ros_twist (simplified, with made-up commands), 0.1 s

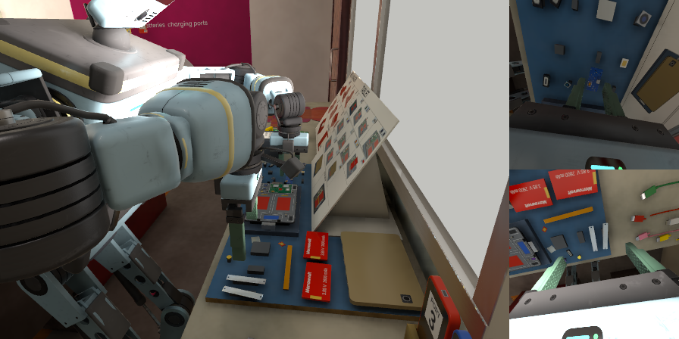R 390 -186 133, -1 0 -100, -1 -100 0, 110. L 439 272 41, 0 -2 -100, 100 -4 0, 33. Base. Camera 491 -656 460, -16 90 -40, 99 15 -4

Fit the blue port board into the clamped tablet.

right_twist: {linear: {x: 0.000, y: 0.000, z: 0.000}, angular: {x: 0.00, y: 0.00, z: 0.00}}
right_gripper: {position: 0.110}
left_twist: {linear: {x: 0.002, y: 0.007, z: 0.000}, angular: {x: 0.00, y: 0.00, z: 0.00}}
left_gripper: {position: 0.033}
cmd_vel: {linear: {x: 0.000, y: 0.000}, angular: {z: 0.00}}
